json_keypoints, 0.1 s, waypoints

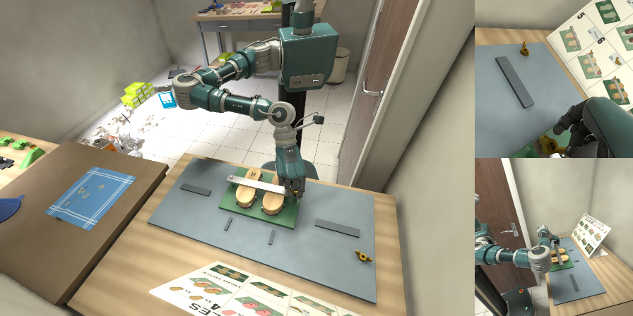R 546 -93 89, -1 1 -100, 99 14 -1, 44, tips 15 7 124, 15 87 125, 6 44 74, -10 40 66, -22 39 59. Base. Camera 976 -195 647, -71 -10 -70, -2 99 -12
{"arm": {"points": [547.4, -93.7, 209.2, 514.7, -97.3, 89.4, 577.9, -88.5, 88.9], "thumb": [15.1, 6.7, 124.4], "index": [14.9, 87.1, 125.4], "middle": [5.8, 44.0, 74.1], "ring": [-9.7, 40.5, 65.6], "little": [-21.6, 39.3, 59.3]}, "base": [0.0, 0.0, 0.000]}

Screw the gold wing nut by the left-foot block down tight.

{"arm": {"points": [542.8, -93.8, 210.2, 509.9, -97.6, 90.5, 573.5, -88.6, 90.0], "thumb": [15.1, 6.5, 124.3], "index": [14.9, 86.9, 124.7], "middle": [5.8, 44.0, 74.2], "ring": [-9.8, 40.7, 65.4], "little": [-21.4, 39.4, 59.4]}, "base": [-0.1, 0.0, 0.000]}
